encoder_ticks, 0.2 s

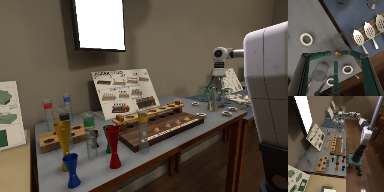R joints 110 73 -101 93 -86 91 -14, 523 -411 59, 0 0 -100, -83 -56 0, 38, tips 0 -25 200, 22 13 199, -22 13 199. Torso joints 251. Base. Camera -118 486 308, 86 -46 -21, -48 -88 -3
3305,2878,897,3111,1068,3086,1891,38,0,-25,200,22,13,199,-22,13,199,251,0,0,2048

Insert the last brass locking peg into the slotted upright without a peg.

3296,2877,896,3113,1065,3077,1848,39,0,-25,200,23,13,200,-22,13,200,251,0,0,2048
